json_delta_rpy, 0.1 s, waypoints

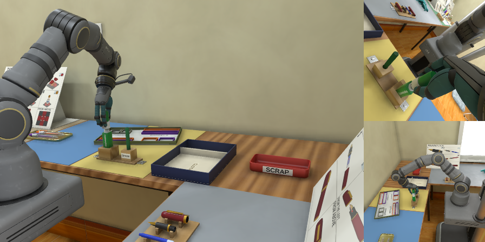R 430 23 864, 0 0 -100, -97 -24 0, 18, tips 12 24 105, 18 55 106, 4 53 105. Base. Camera -373 -631 1117, 87 42 -25, 42 -91 -4

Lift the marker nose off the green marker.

{"arm": {"position": {"x": 1.0, "y": 0.3, "z": 21.7}, "rotation": {"roll": -0.2, "pitch": -0.1, "yaw": 0.5}, "grip": 0.04, "thumb": {"thumb_x": 1.3, "thumb_y": 14.9, "thumb_z": -4.6}, "index": {"index_x": -1.0, "index_y": -10.6, "index_z": -3.1}, "middle": {"middle_x": 0.3, "middle_y": -4.7, "middle_z": -1.7}}, "base": {"forward": 0.4, "left": -0.3, "turn_left": 0.0}}
